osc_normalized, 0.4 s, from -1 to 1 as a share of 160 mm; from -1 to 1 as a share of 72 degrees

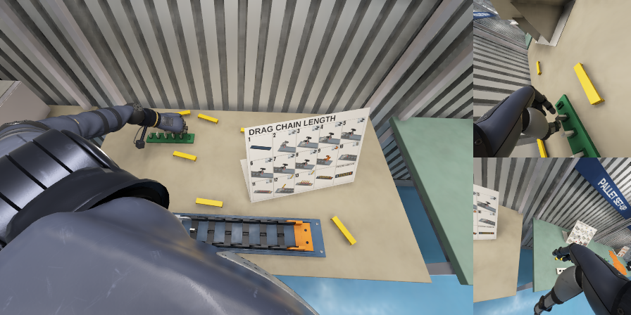R 441 -440 422, 0 0 -100, 100 0 0, 96, tips 15 -12 123, 21 106 124, 4 106 125, -13 107 122, -28 104 102. L 428 538 50, 35 21 -91, -53 85 0, 6, tips 15 -32 125, 15 -62 125, 6 -43 74, -10 -40 66, -21 -39 59. Base. Camera 107 37 752, 43 28 -86, 55 -84 0

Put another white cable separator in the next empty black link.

[0.000, 0.000, 0.000, 0.000, 0.000, 0.000, -1.00, 0.000, 0.000, 0.000, 0.000, 0.000, 0.000, 0.000, 0.000, 0.000, 0.000, 0.000, 0.000, 0.000, 0.000, 0.000, -0.005, -0.002, -0.061, 0.000, 0.000, 0.000, 0.88, 0.000, 0.000, 0.000, 0.000, 0.000, 0.000, 0.000, 0.000, 0.000, 0.000, 0.000, 0.000, 0.000, 0.000, 0.000, 0.000, 0.000, 0.000]
